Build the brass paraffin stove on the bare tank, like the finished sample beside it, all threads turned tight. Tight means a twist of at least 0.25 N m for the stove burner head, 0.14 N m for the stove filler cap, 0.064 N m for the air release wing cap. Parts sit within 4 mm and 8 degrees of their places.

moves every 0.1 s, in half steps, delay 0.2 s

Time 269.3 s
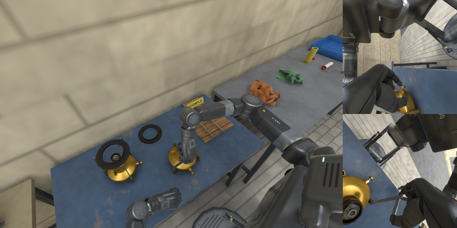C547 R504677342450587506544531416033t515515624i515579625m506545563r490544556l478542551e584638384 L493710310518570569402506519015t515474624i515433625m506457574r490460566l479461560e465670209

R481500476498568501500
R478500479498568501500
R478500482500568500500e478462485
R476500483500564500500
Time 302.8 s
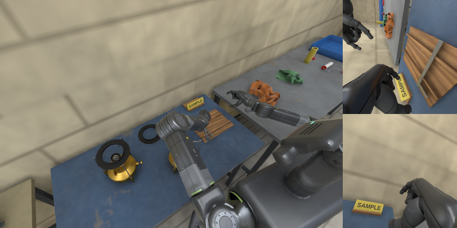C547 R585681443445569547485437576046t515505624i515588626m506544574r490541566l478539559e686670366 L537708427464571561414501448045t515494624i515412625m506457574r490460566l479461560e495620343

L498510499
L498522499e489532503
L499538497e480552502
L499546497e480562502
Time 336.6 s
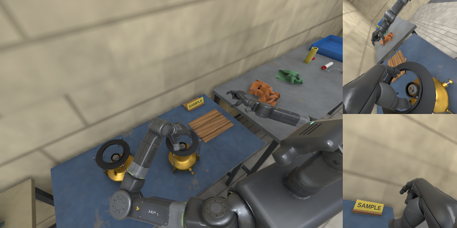C547 R585681443445569547485437576046t515505624i515588626m506544574r490541566l478539559e686669366 L504677363495599509416501446077t517488628i524395625m506397626r490460566l479461560e451663288

L499502502488500493500t503553478
L496502507490500494500t504553479
L495500511495500497500
L495500511t504553479
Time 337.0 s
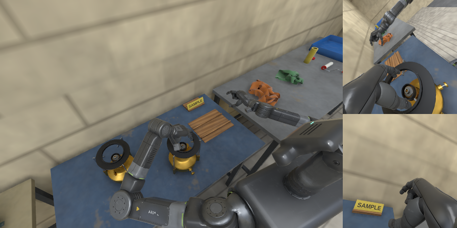C547 R585681443445569547485437576046t515505624i515588626m506544574r490541566l478539559e686669366 L504678362498600503416500445078t517488628i524395625m506397626r490460566l479461560e452663289

L496502507
Lt504553479
hold
L500500500t504553479
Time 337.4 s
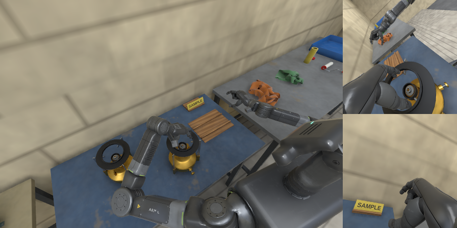C547 R585681443445569547485437576046t515505624i515588626m506544574r490541566l478539559e686669366 L503678364500600500416500445077t518488628i524395624m506397626r490460566l479461560e452663291

hold
Li504478487
hold
Lt503553479
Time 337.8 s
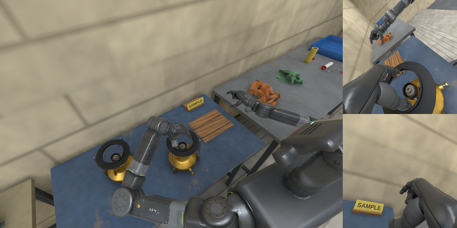C547 R585681443445569547485437576046t515505624i515588626m506544574r490541566l478539559e686669366 L503678365500600500416500445077t518488628i524395624m506397626r490460566l479461560e452663291

hold
Lt502553479
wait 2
Lt501553479
hold
Lt501553479
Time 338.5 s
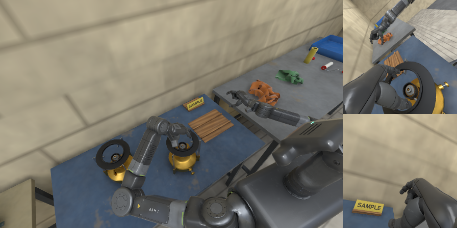C547 R585681443445569547485437576046t515505624i515588626m506544574r490541566l478539559e686669366 L503678364500600500416500445077t517488628i524395624m506397626r490460566l479461560e452663291

Lm495465486
Lt501553478
Lt500547484i504481490m496471490
L504500500t499522495i501499499m499497499
L506500501t500511497i500509501m500509500
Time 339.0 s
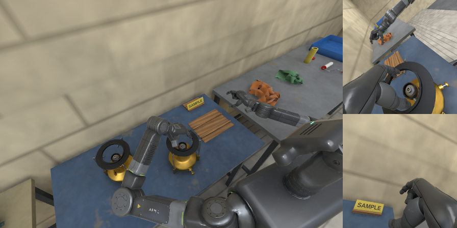C547 R585681443445569547485437576046t515505624i515588626m506544574r490541566l478539559e686669366 L503679365500600500416500445077t515488628i524395624m506396626r490460566l479461560e452663291

L507500504t500508497i500512501m500510500
L507500504t500506498m500510499
L507500504t500501499m500504500
L507498504i500503500m500504500
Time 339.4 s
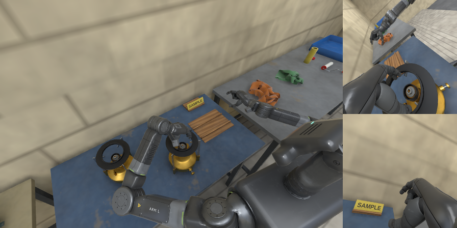C547 R585681443445569547485437576046t515505624i515588626m506544574r490541566l478539559e686669366 L505678365500600500416500445075t515496625i524406626m506406626r490460566l479461560e453664292

L505498503i500503500
Lt500484500i500506500m500508499r500500499l500499499
L503498499t500499500i500501500m501500500r500499500l500499500
L501496498
